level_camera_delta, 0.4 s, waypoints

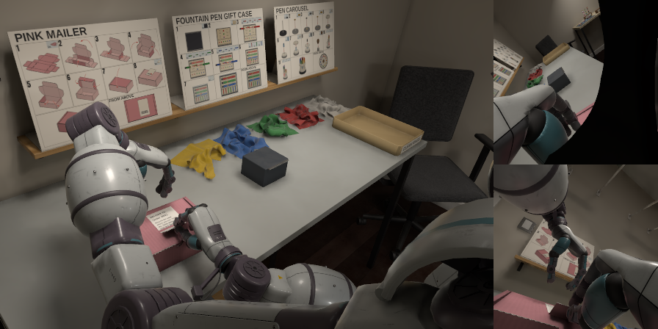R -101 660 759, -57 53 63, -19 -83 53, 0, tips 22 46 153, 26 61 154, 9 55 79. L -183 624 827, 2 100 3, -75 4 -66, 38, tips 21 -29 153, 30 -87 155, 6 -87 154. Base. Camera 763, 5 52 85, 100 -10 0

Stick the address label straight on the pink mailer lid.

R500499500500500500500t502508498i501492497m500500501 L526538495500500500499t500500500i500500500m500500500 B500500500
